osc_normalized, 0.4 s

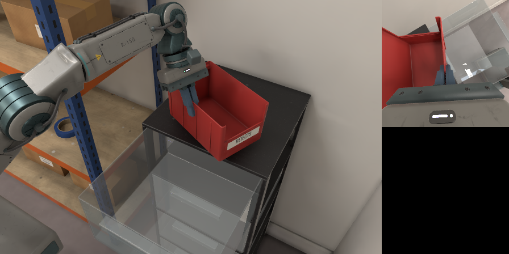R 375 565 335, 40 -14 -91, -40 -91 -3, 3. Camera 682 24 876, -36 62 -69, 86 51 1

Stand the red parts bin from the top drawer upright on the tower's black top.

[0.072, 0.276, -0.022, 0.002, -0.006, 0.521, 1.00]
